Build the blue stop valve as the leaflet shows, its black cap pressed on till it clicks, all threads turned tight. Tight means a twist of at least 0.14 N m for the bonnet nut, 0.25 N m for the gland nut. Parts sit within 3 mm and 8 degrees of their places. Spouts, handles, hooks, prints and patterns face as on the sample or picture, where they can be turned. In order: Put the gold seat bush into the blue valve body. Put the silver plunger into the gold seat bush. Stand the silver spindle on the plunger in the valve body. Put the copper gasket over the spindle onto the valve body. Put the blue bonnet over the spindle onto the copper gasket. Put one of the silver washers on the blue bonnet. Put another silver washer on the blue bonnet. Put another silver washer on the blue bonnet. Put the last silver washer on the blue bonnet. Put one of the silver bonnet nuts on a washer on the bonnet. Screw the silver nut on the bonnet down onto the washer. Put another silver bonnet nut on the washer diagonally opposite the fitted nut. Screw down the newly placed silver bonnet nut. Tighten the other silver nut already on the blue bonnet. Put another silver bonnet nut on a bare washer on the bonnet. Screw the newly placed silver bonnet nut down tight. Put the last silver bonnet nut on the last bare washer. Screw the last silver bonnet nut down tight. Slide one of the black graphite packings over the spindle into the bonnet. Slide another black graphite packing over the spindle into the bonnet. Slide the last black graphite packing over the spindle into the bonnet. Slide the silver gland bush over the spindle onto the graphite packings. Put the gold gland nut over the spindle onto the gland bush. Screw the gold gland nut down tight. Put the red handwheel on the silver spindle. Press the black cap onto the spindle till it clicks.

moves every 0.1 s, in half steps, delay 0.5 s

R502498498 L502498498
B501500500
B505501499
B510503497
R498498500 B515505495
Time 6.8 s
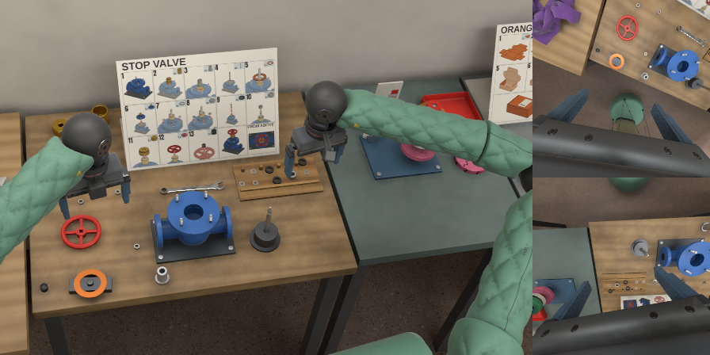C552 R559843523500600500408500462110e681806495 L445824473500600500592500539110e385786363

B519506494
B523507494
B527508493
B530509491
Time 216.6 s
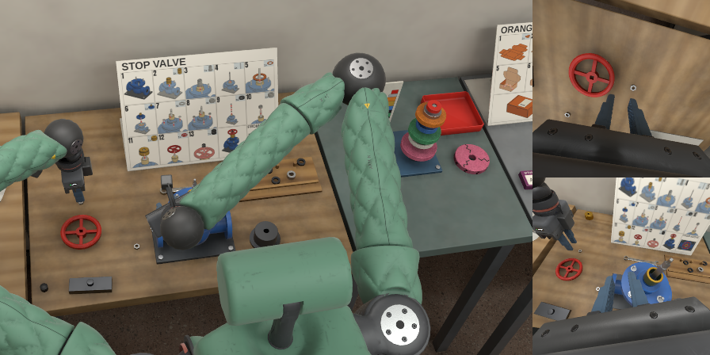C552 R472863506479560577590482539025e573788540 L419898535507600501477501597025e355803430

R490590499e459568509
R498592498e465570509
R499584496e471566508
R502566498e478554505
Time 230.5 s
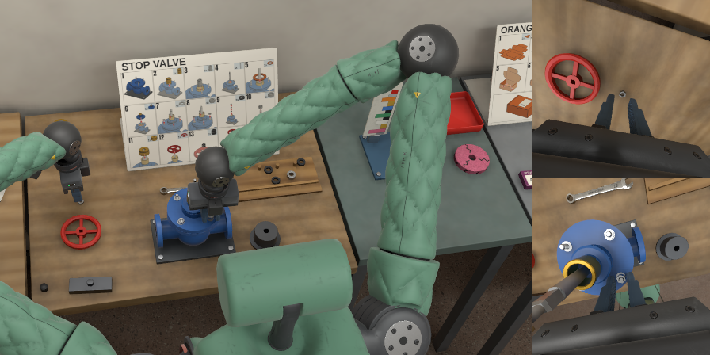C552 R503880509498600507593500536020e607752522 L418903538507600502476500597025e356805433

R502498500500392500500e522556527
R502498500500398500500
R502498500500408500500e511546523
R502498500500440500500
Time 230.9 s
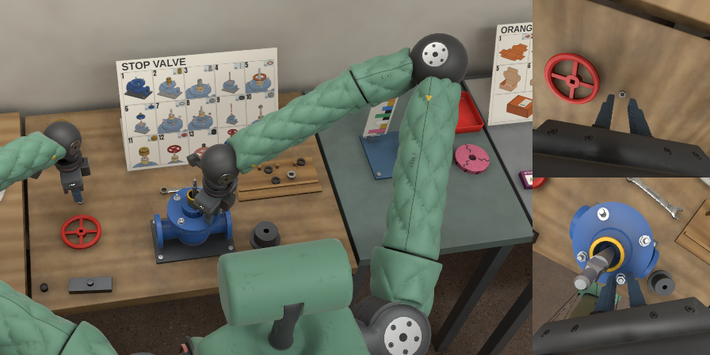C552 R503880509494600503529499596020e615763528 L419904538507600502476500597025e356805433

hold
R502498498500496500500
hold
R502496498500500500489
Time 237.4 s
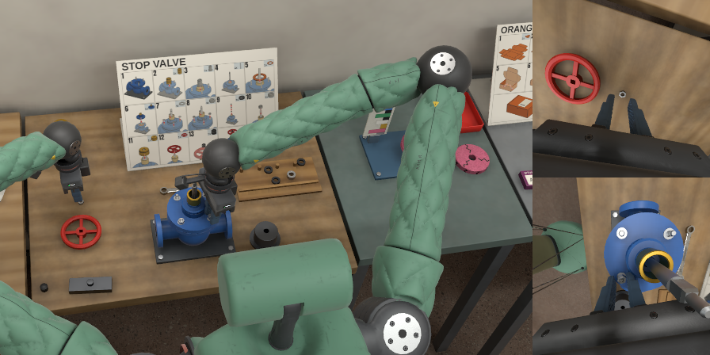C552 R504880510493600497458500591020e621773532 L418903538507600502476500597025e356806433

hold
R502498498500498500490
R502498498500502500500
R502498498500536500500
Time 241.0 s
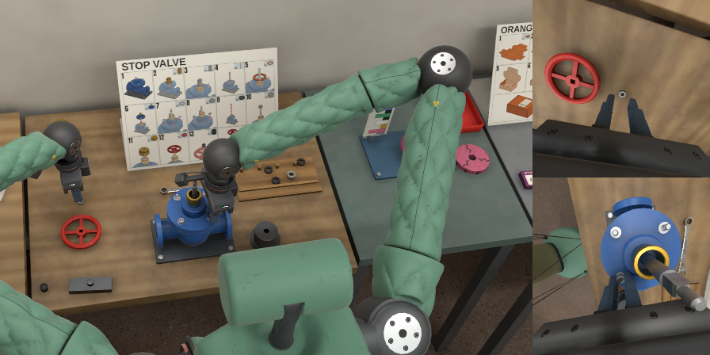C552 R504880510493600499483500598012e619770531 L419903538507600502476500597025e356805433

R500496502502614500500
R500496502502608500500e451456476
R502496502502598500510
R502496504502566500508
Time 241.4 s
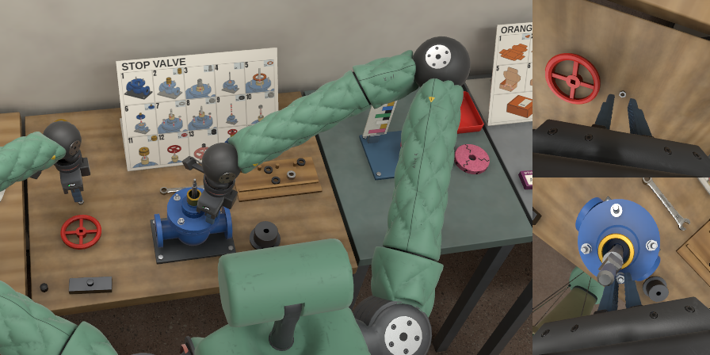C552 R504880509495600504565500576012e613760526 L418904538507600502476500597025e356806433

R502496504502526500500
R504498499500472500500
R504498498500426500500e522538527
R504498498500400500500
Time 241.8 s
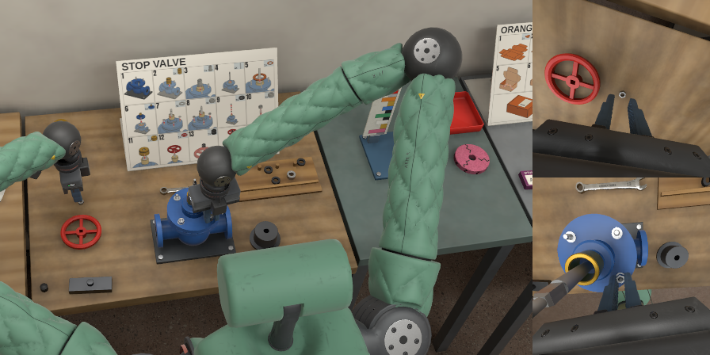C552 R503880509499600506598500518012e604750520 L418904538507600502476500597025e356805433

R504496499502392500500e535554534
R504498499500390500500e537558534
R502498500500386502500
R502498500500386500500e532562532
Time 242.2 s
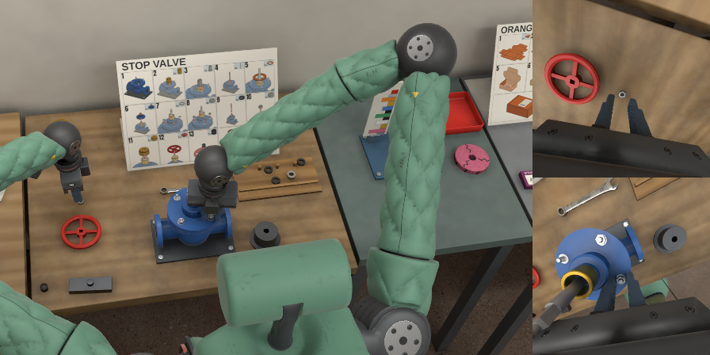C552 R503880510499600506598500522020e606752522 L419904538507600501476500597025e356805434

R504498499500388500500
R502498500500394500500e517552526
R502498500500398500500
R502498500500412500500
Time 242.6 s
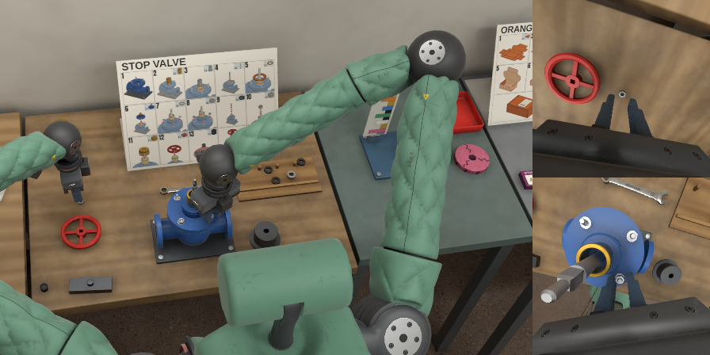C552 R504880510495600504562500578020e614761527 L418904538507600502476500597025e356805433

R502498498498448500500
hold
hold
hold
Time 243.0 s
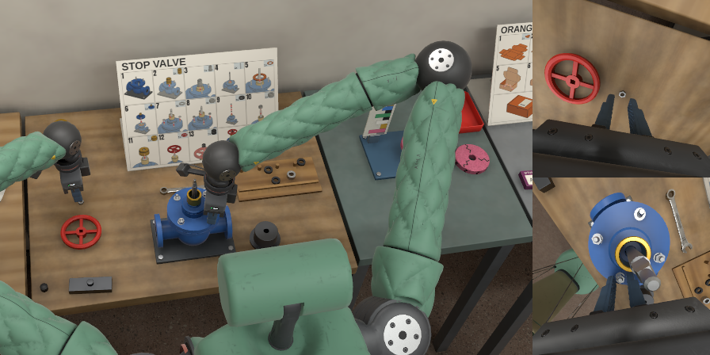C552 R504880510494600499479500598020e620771532 L419903538507600502476500597025e356805433

hold
hold
R504498498
hold
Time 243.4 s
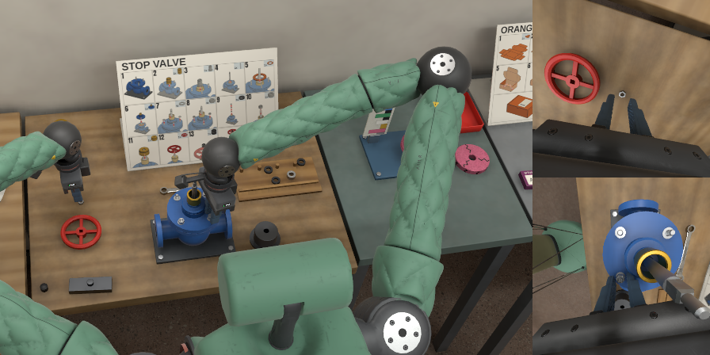C552 R504880510494600497458500591020e621775533 L419904538507600502476500597025e356805433

hold
R502498498502498502489e494502503
R502498498502502502500e492500501
R502498498500538500500e490490497
R503496496498576500500
R503496496500600500500e478466487
R503496496500608500496
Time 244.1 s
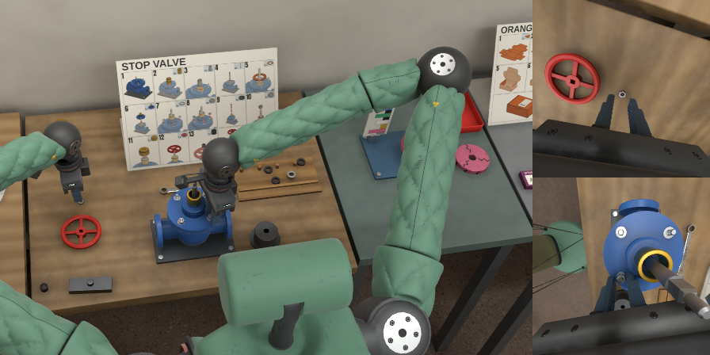C552 R504880510494600498457499590019e621774533 L418904538507600502476500597025e356805433

R501496496500610500500e466458484
R502496498500612500500
R502496498500610500500e457456479
R502496498500612500500
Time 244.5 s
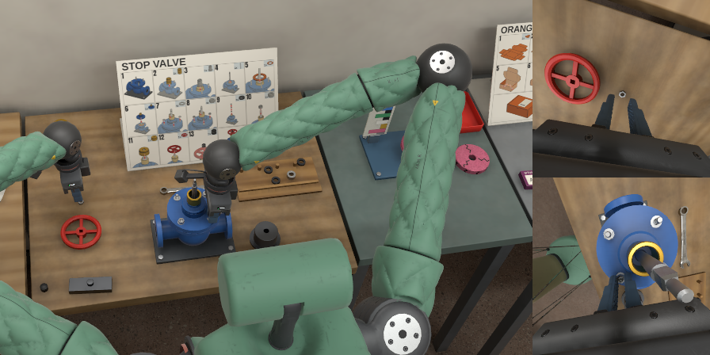C552 R504880510493600501510500600012e619769530 L418904538507600502476500597025e356806433

R502496498500612500500e453456478
R502496500500608500500
R502496500500588500510
R504496499500550500508
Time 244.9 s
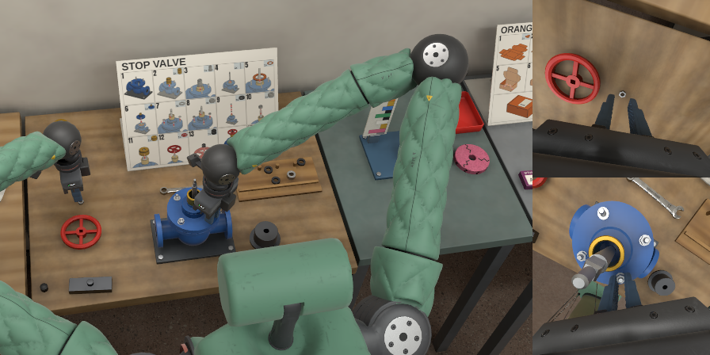C552 R504880509496600506577500563012e612759526 L418904538507600502476500597025e356805433

R504496499500504500500e490502501
R504496499500452500500
R504496499500414500500
R504498499500394500500e537558538
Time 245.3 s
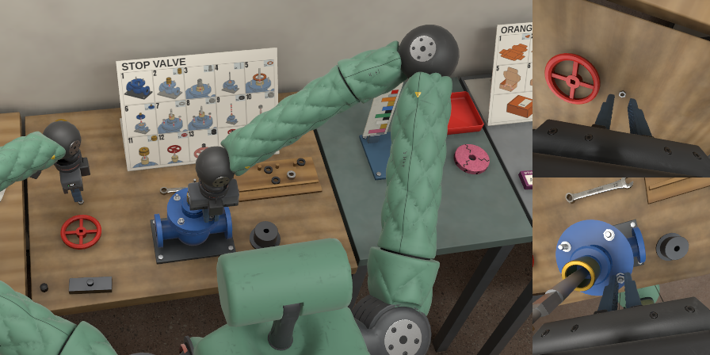C552 R503880509500600507600500505012e604750520 L418904538507600502476500597025e356805433

R504498499500390500500
R502498498500386500500e535558534
R502498500500388502500
R502498500500390502500e526558529
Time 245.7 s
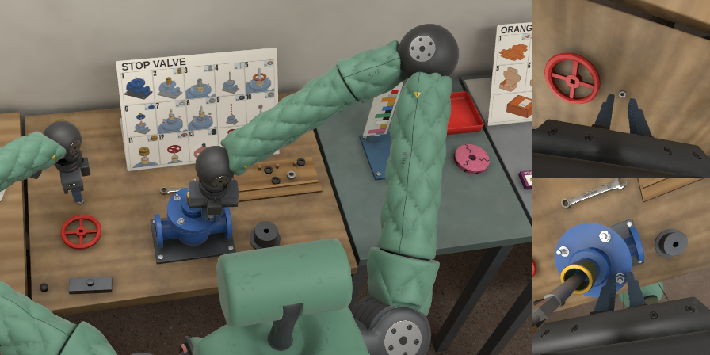C552 R504880509498600506596500529020e607752522 L419904538507600502476500597025e356805434

R504498499500390500500
R502498500500394500500
R502498500500398500489e513552525
R502498500500424502500
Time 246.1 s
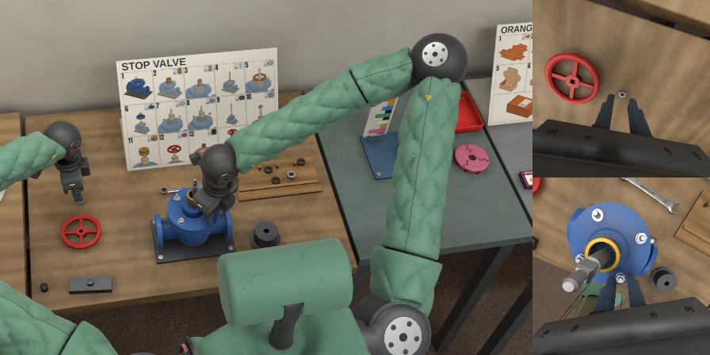C552 R504880509494600503547500588020e615763528 L418904538507600502476500597025e356805433

R502498498500462500500
R501498496500512500500
R501498496500562500500e485480494
R501498496500594500496
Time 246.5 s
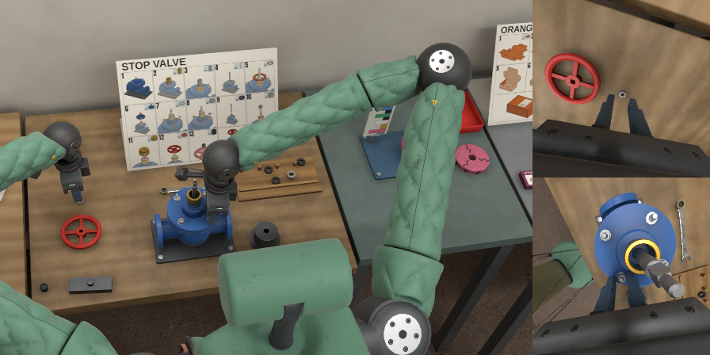C552 R504880510494600498472500596020e620773532 L418904538507600502476500597025e356805433

R501498496500608500500e474460485
R501498496500610500500
R502498498500612500500e463456481
R502498498500612502500
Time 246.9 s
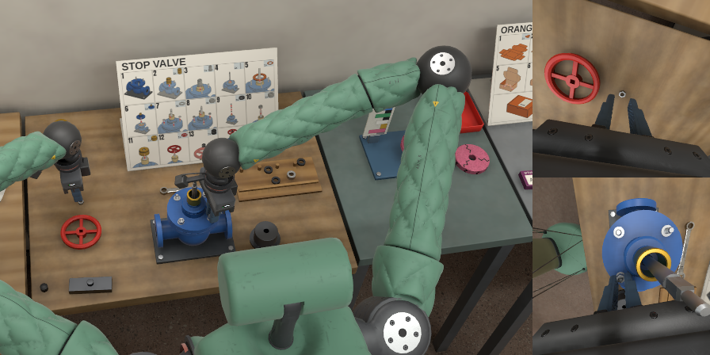C552 R504880510493600499483500599012e620772532 L419904538507600502476500597025e356805433

R502498498500612500500e457456479
R502498500500614500500
R502496500502608500500
R502496500502598500510e453464480
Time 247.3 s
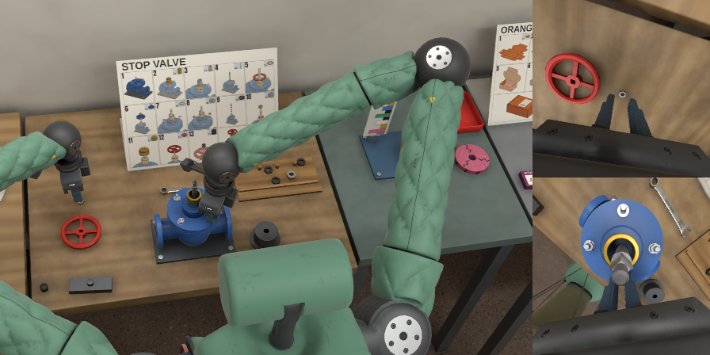C552 R504880509494600503549500587012e615762528 L418904538507600502476500597025e356805433

R502496500502568500508
R504496501500526500500
R504496501500472500500
R506496501502426500500e524540527
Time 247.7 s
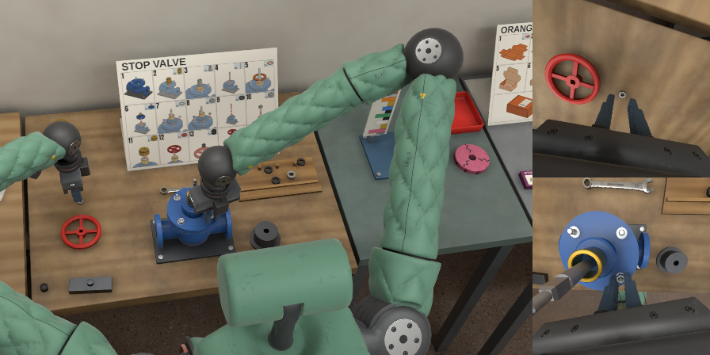C552 R503880509499600507598500518012e607753522 L418904538507600502476500597025e356805433

R506496501502398500500
R506496501500388500500e537556534
R504498499500384500500
R502498500500386500500e530560532
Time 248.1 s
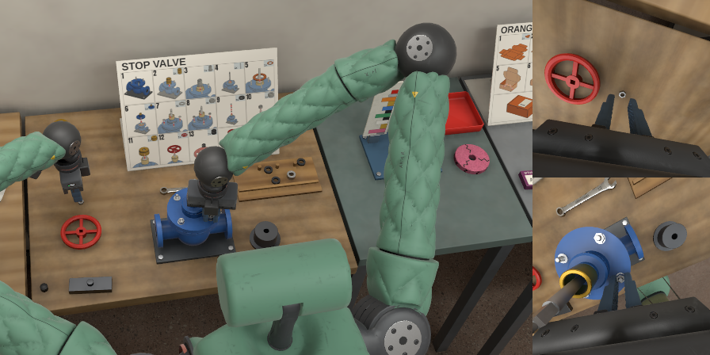C552 R503880509499600506600500505012e604750520 L418904538507600502476500597025e356805434

R502498500500390500500
R502498500500392500500e526556527
R502498500500394500500
R502498500500398502500e515552524
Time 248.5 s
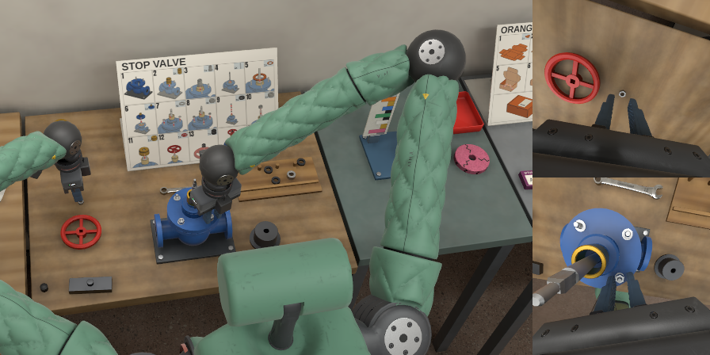C552 R504880509495600504561500579020e613759526 L419904538507600502476500597025e356805433

R502498500500410502500
R502498498500448500500
R502498498
hold
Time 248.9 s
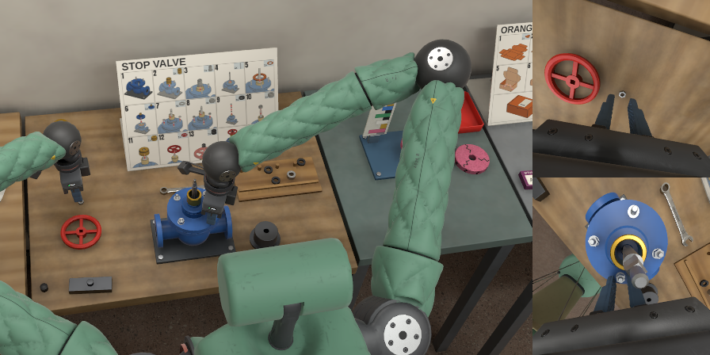C552 R504880510494600499488500599020e619769531 L418904538507600502476500597025e356806433

hold
R502498498500498502489
R504498498500504502500
R504498498500538500500e490490497
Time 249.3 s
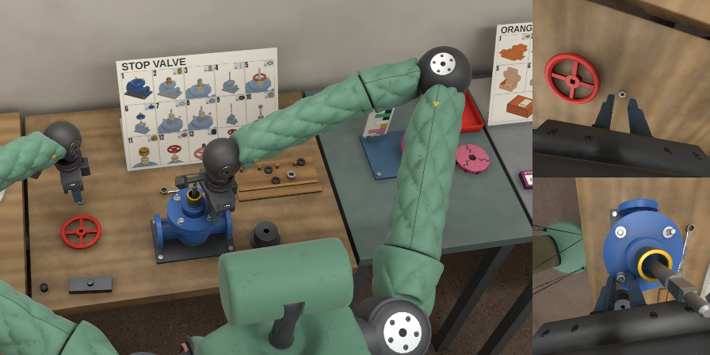C552 R504880510494600497458500591020e621774533 L418904538507600502476500597025e356805433

R504498498500576500500
R503498496500600500500e476464485
R503498496500606500495
R503498496500610498500e463456483
